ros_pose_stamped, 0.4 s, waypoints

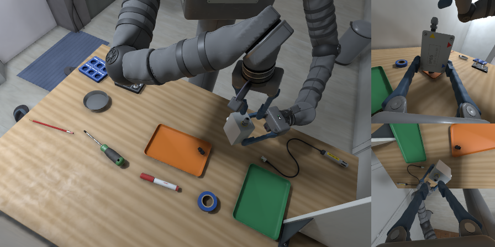R 494 -32 1036, 0 29 -96, -57 -79 -24, 28. L 477 -7 883, 17 -98 0, -98 -17 0, 69. Camera 791 -312 1517, -49 16 -86, 16 98 10
right_pose: {position: {x: 0.4938, y: -0.0320, z: 1.0360}, orientation: {x: -0.944, y: 0.295, z: 0.042, w: 0.140}}
right_gripper: {position: 0.0279}
left_pose: {position: {x: 0.4768, y: -0.0075, z: 0.8826}, orientation: {x: 0.543, y: -0.454, z: 0.541, w: 0.454}}
left_gripper: {position: 0.0687}

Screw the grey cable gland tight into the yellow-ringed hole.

right_pose: {position: {x: 0.4935, y: -0.0327, z: 1.0346}, orientation: {x: -0.996, y: -0.089, z: 0.002, w: 0.026}}
left_pose: {position: {x: 0.4767, y: -0.0075, z: 0.8828}, orientation: {x: 0.542, y: -0.454, z: 0.542, w: 0.455}}
left_gripper: {position: 0.0589}
